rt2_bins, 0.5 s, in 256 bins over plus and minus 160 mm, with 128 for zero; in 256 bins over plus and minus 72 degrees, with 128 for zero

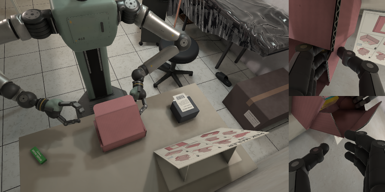R 507 -171 161, 55 81 -21, -61 56 57, 28, tips 0 -24 145, 23 22 147, 0 22 147, -23 22 147. L 557 106 102, 92 -36 -14, 36 93 -8, 0, tips 0 8 144, 23 -7 147, 0 -7 146, -23 -7 147. Base. Camera 970 -94 898, -51 28 -81, 39 92 7

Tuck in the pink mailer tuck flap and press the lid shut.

0 129 131 134 132 139 128 199 128 128 128 128 128 128 128 128 128 128 128 128 128 128 128 128 128 128 254 128 129 128 128 128 127 128 128 128 128 129 127 128 128 128
